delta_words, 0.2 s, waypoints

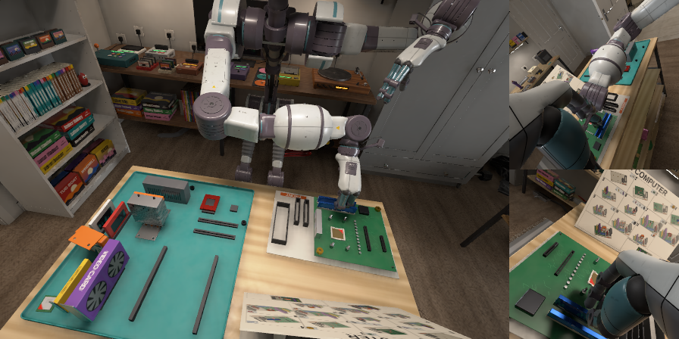R 340 618 538, 1 100 4, -19 4 -98, 0, tips 21 49 151, 32 68 154, 8 68 153. L 484 309 760, 0 100 0, 75 0 66, 119, tips 21 12 152, 34 -127 155, 9 -129 155. Base. Camera 694, 4 67 74, 100 -7 0

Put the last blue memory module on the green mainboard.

R right 0 open 6t500494503i501504501m500505502 L right 0 tipaway 0t501500500i500498500m500499500 B500500500
